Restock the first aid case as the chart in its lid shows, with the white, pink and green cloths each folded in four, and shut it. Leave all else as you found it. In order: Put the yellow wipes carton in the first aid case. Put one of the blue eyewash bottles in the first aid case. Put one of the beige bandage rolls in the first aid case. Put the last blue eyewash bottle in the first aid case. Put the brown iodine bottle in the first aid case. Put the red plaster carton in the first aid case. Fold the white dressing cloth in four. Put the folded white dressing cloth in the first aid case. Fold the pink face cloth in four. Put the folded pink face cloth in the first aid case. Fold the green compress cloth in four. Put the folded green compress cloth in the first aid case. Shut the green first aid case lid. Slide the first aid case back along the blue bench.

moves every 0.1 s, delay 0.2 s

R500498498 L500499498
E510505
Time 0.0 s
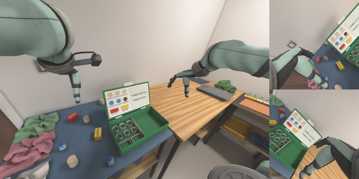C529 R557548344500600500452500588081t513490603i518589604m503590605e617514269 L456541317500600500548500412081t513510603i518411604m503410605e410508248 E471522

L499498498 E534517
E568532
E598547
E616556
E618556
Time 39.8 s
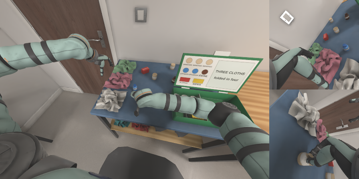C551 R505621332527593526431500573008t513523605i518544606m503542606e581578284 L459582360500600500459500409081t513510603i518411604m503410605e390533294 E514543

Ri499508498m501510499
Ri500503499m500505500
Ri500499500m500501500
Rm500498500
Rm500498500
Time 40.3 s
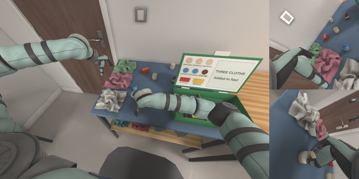C551 R505621332527593526431500573024t513522604i517559605m504559605e581578284 L459582360500600500459500409081t513510603i518411604m503410605e390533294 E514543

hold
hold
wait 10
Rt500504500i500495500m500495500
hold
Ri500495500m500495500
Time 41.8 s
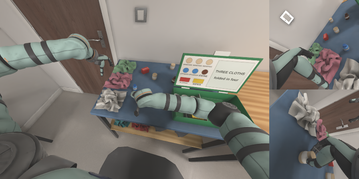C551 R505621332527593526431500573023t513522604i518557605m504557605e581578284 L459582360500600500459500409081t513510603i518411604m503410605e390533294 E514543

Rt500504500
Rt500501500m500499500
Rt500504499i500496499m500498499
Rt500504499
Ri500496499
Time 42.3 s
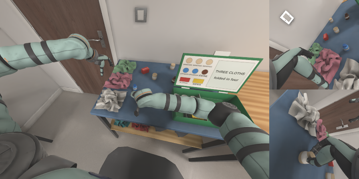C551 R505621332527593526431500573015t513524605i518552606m504552605e581578284 L459582360500600500459500409081t513510603i518411604m503410605e390533294 E514543

Rt500504499
hold
hold
R501491499
R501482499
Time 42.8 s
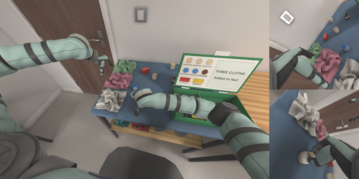C551 R505621332527593526431500573013t513525604i518550605m504551605e581578284 L459582360500600500459500409081t513510603i518411604m503410605e390533294 E514543

R501475499e501484506
R502471499
R509468498
R518467497
R527469496
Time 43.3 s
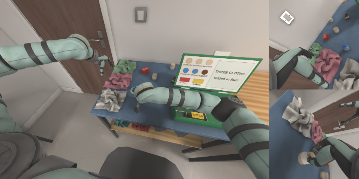C551 R506610332527593526431500573013t513526604i518550605m504551605e582572286 L459582360500600500459500409081t513510603i518411604m503410605e390533294 E514543

R533475496
R535484497
R534492497
R534496497
R535498497
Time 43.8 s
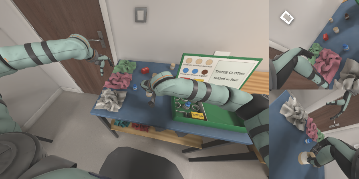C551 R521598331527593526431499572013t513526604i518550605m504551605e595564283 L459582360500600500459500409081t513510603i518411604m503410605e390533295 E514543

R537499497
R538499497
R538499498
R539498498
R540498498
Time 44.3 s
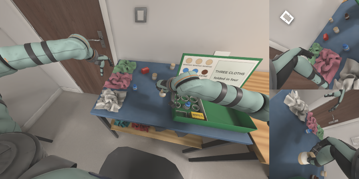C551 R541598330527593526431500573013t513526604i518550605m504551605e611563272 L459582360500600500459500409081t513510603i518411604m503410605e389533294 E514543

R540499499
R540499499
R540499499
R539499500
R537498501 L500498499
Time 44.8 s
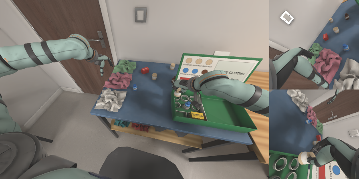C551 R563598329527593526431500573013t513526604i518550605m504551605e624560258 L459582360500600500459500409081t513510603i518411604m503410605e389533295 E514543

R536498501
R536499502
R536504503
R536510504
R531516505
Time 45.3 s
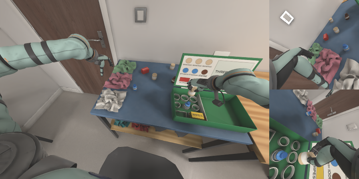C551 R583598331527593526431500573013t513526604i518550605m504551605e631556245 L459582360500600500459500409081t513510603i518411604m503410605e389533295 E514543

R523522505
R513524503
R505522501
R501517500
R500512499
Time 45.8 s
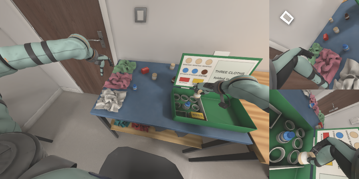C551 R596609333527593526431500573013t513526604i518550605m504551605e632559240 L459582360500600500459500409081t513510603i518411604m503410605e389533295 E514543

R500505499
hold
hold
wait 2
R499499499
hold
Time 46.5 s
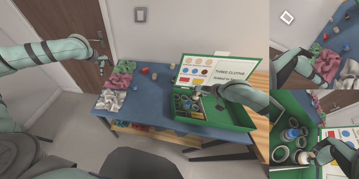C551 R596614333527593526431500573013t513526604i518550605m504551605e632562240 L459582360500600500459500409081t513510603i518411604m503410605e389533295 E514543

R499498499
R499498499
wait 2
R500500499
R499502499
R498503499
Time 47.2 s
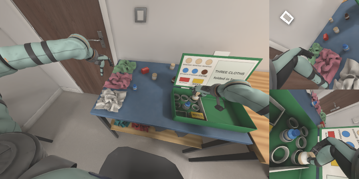C551 R596614334527593526431500573013t513526604i518550605m504551605e631562241 L459582360500600500459500409081t513510603i518411604m503410605e389533295 E514543

R498504499
R499504498
R499504498
R499504499
R500504499
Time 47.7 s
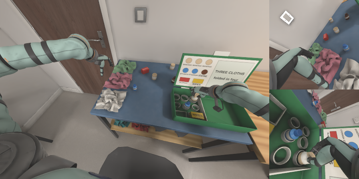C551 R596617333527593526431500573013t513526604i518550605m504551605e631564241 L459582360500600500459500409081t513510603i518411604m503410605e389533295 E514543

R500504499
R500504499
R500504499
hold
hold
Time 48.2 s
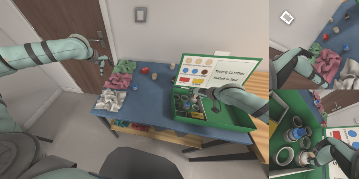C551 R595620333527593526431500573013t513526604i518550605m504551605e631566241 L459582360500600500459500409081t513510603i518411604m503410605e389533295 E514543

R500498499
R501498498t500501500i500501500m500501500
Rt500494501i500508501m500508501
Rt500487500i500515500m500514500
Rt500486500i500515500m500514500
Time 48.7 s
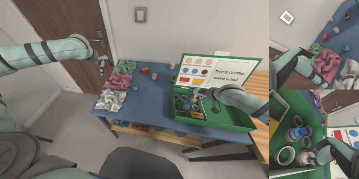C551 R596620333527593526431500573013t513526604i518551605m504552605e631566241 L459582360500600500459500409081t513510603i518411604m503410605e389533295 E514543

hold
Rt500495500
hold
R500497499
R500488499
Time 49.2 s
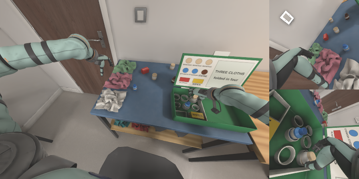C551 R596620333527593526431500573044t512511605i518567606m504567605e631566241 L459582360500600500459500409081t513510603i518411604m503410605e389533295 E514543

R499478498
R499471497500501501500
R500467497499503502500
R503469494497508503500
R505473490496513505500
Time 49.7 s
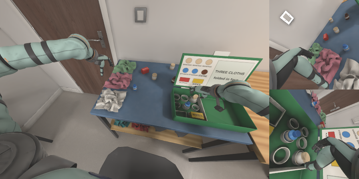C551 R595613333527593526432499573045t512511605i518568606m504567605e632561240 L459582360500600500459500409081t513510603i518411604m503410605e389533295 E514543

R509476487495514507500
R512480484495514507500t500498500i500502500m500502500
R513483482496515507500
R514485482497515507500m500502500
R515487481498515506500t500494500i500506500m500506500
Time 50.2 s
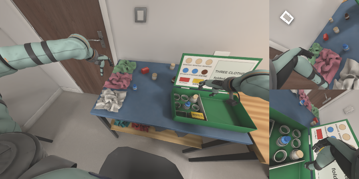C551 R599599327522597513449499586045t512510605i518568606m504568605e634551236 L459582360500600500459500409081t513510603i518411604m503410605e389533295 E514543

R517488479498515506500t500497500i500502500m500503500
R521489477498515506500t500493500i500507500m500507500
R523489475499515506500t500497500i500503500m500503500
R525491473499515506500t500492500i500508500m500508500
R526492473498515506500t500496500i500503500m500504500
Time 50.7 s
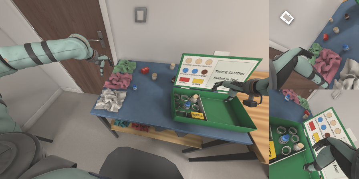C551 R608592316512599504477498597056t512505605i518573606m504573605e636541223 L459582360500600500459500409081t513510603i518411604m503410605e389533295 E514543

R524494476498513505500t500492500i500508500m500508500
R520496479499511504500t500496500i500504500m500504500
R515498484499508503500t501492499i500508499m500508500
R511498489499505502500t501494499i500506499m500507500
R506498494
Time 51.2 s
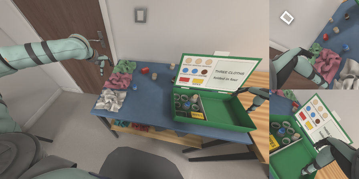C551 R621589303502600501503499600075t512496605i518584606m503583605e633528209 L459582360500600500459500409081t513510603i518411604m503410605e389533295 E514543

hold
hold
hold
R499498499
Re499502500 L499497499e500501500
R499498498 Le501502501
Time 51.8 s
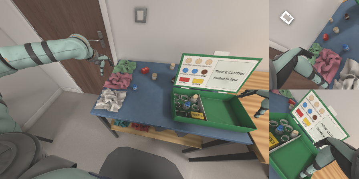C551 R624589300500600500507500600081t513490603i518588605m503589605e632525206 L459582360500600500459500409081t513510603i518411604m503410605e389533295 E514543

Re497503499 L500498499e500507501
R500497499e497504499 Le500509501
Re496506499 Le499512501
Re495507498 L499496499e499513501
R499497499e494508499 Le500515502
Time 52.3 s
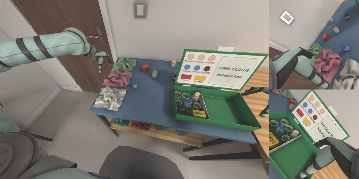C552 R623584297500600500507500600081t513490603i518588605m503589605e630521203 L459577358500600500459500409081t513510603i518411604m503410605e389530293 E514543

Re493508498 Le500515502
Re492509498 Le500516503
Re492511498 Le501518503
R500498499e492512499 L500498498e501519504
Re493512499 Le501518505
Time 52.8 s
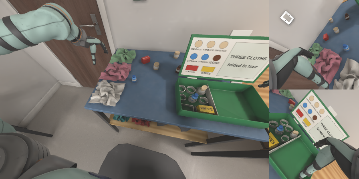C555 R622571291500600500507500600081t513490603i518588605m503589605e624512195 L457563351500600500459500409081t513510603i518411604m503410605e386525286 E514543

Re494512499 L500498499e502516505
R500499498e495512500 Le502514505
Re497511501 L499499499e502513505
R500499499e498509502 Le501510504
R499500499e500506502 L500500499
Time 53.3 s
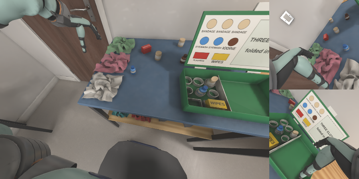C558 R620557284500600500507500600081t513490603i518588605m503589605e618504187 L455550343500600500459500409081t513510603i518411604m503410605e385520280 E514543

hold
R500499499
hold
hold
hold
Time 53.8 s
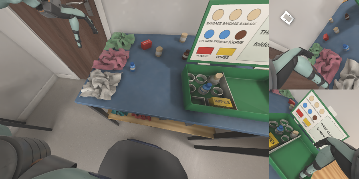C559 R619553282500600500507500600081t513490603i518588605m503589605e617503185 L454546341500600500459500409081t513510603i518411604m503410605e384519279 E514543

hold
hold
hold
hold
hold
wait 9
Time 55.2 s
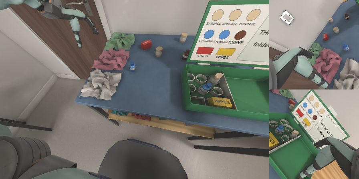C559 R619554282500600500507500600081t513490603i518588605m503589605e617503185 L454546341500600500459500409081t513510603i518411604m503410605e384519279 E514543

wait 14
B501499499
B505492492
B513480481
B521469469
B526461462
B528458460
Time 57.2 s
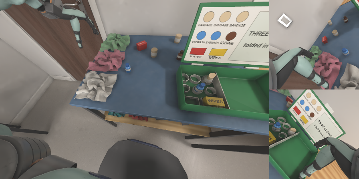C559 R620553282501600500507500600081t513490603i518588605m503589605e618503187 L455546341501600500459501409081t513510603i518411604m503410605e384520278 E514543

B525462463
B519472472
B510485485
hold
hold
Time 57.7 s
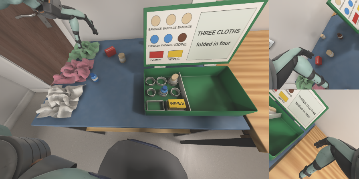C560 R618554281499600500507500600081t513490603i518588605m503589605e613502184 L453546340499600500459500409081t513510603i518411604m503410605e380519277 E514543

hold
hold
hold
hold
hold
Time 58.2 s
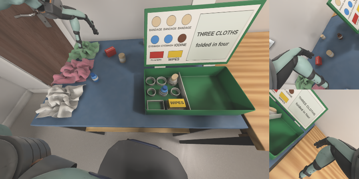C559 R619554282500600500507500600081t513490603i518588605m503589605e617503185 L454546341500600500459500409081t513510603i518411604m503410605e385519279 E514543

hold
hold
hold
hold
hold
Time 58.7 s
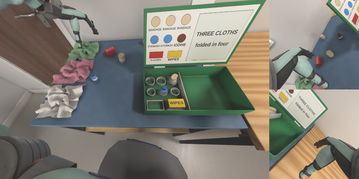C559 R619554282500600500507500600081t513490603i518588605m503589605e617503185 L454546341500600500459500409081t513510603i518411604m503410605e385519279 E514543

hold
hold
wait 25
L496504494
L492510488t500493502i500504501m500503500
L487517484t500498501i500502501m500502500
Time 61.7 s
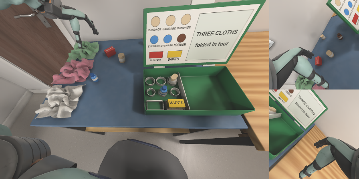C559 R619554282500600500507500600081t513490603i518588605m503589605e617503185 L454546341500600500459500409081t513510603i518411604m503410605e384519279 E514543

L485523481t500493501i500506501m500507500
L486528481t500495500i500506500m500510500
L487531482t500493500i500508500m500507500
L488533485t500491500i500504500m500505500
L490535488499501500500i500505500m500505500
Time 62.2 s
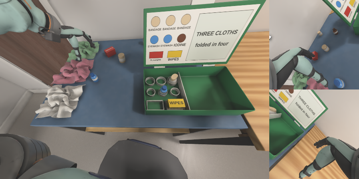C559 R619554282500600500507500600081t513490603i518588605m503589605e617503185 L448558333500600501459500409075t513505604i518418606m503417605e379518267 E514543

L493536491t500501500m500503500
L495537494t500489501i500513500m500508500
L497533497t500500499i501500500m500501500
L499526498t500487499i500506500m500504500
L500518499t500508499i500495500m500498500
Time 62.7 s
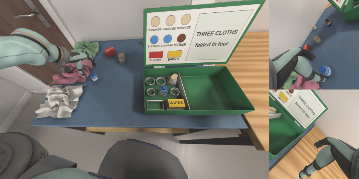C559 R619554282500600500507500600081t513490603i518588605m503589605e617503186 L443578327500600500458500409059t513497606i518426606m504425605e377518261 E514543

L500512499t500503500i500498500m500499500
L500506499t500506500i500496500
Lt500501499
hold
hold
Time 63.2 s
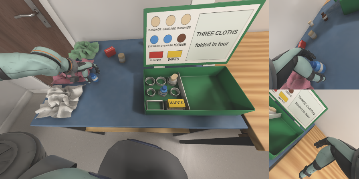C559 R619554282500600500507500600081t513490603i518588605m503589605e617503185 L443588327500600500458500409057t513495605i518426606m504426605e377520263 E514543

hold
hold
L499498500
L498498500
hold
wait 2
